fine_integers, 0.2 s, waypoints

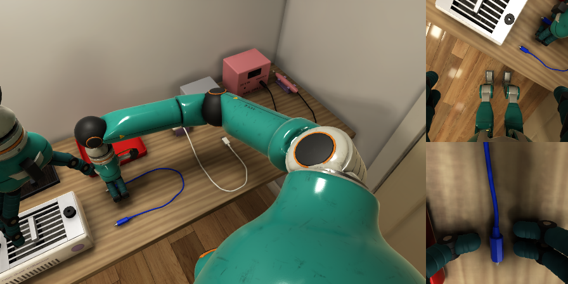R 540 -122 779, 0 1 -100, -89 46 1, 32, tips 0 -25 129, 12 24 130, -12 24 131. L 438 40 1060, 0 0 -100, 0 -100 0, 126, tips 0 75 145, 12 -74 147, -12 -74 147. Base. Camera 78 97 1503, 35 -54 -77, -84 -54 0
54004,-12208,77938,16366,-26815,-140,3211,0,-2511,12936,1151,2407,13047,-1152,2413,13065,43756,3951,105971,31385,3,45,12610,0,7515,14544,1151,-7407,14654,-1151,-7407,14654,0,0,0

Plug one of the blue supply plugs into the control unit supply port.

54008,-12231,77561,16355,-26830,-130,3243,0,-2531,12947,1152,2418,13044,-1152,2435,13093,43771,3901,105973,31407,10,-5,12610,0,7515,14544,1152,-7407,14654,-1151,-7407,14654,28,-19,8
